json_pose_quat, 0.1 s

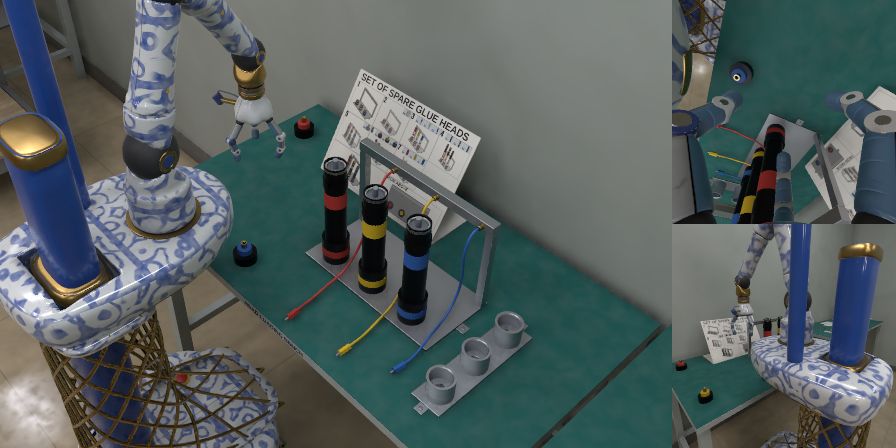R 357 59 980, -1 -1 -100, 100 -7 -1, 92, tips 0 -54 147, 46 27 147, -47 27 147. Base. Camera -512 -1198 2132, 49 55 -68, 74 -67 0
{"arm": {"position": [0.357, 0.059, 0.980], "rotation": [0.002, 0.730, 0.683, -0.009], "gripper": 0.092, "thumb": [0.000, -0.054, 0.147], "index": [0.046, 0.027, 0.147], "middle": [-0.047, 0.027, 0.147]}, "base": [0.000, 0.000, 0.000]}

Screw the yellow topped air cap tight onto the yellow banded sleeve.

{"arm": {"position": [0.349, 0.107, 0.946], "rotation": [0.002, 0.681, 0.733, -0.004], "index": [0.047, 0.028, 0.147], "middle": [-0.046, 0.027, 0.147]}}
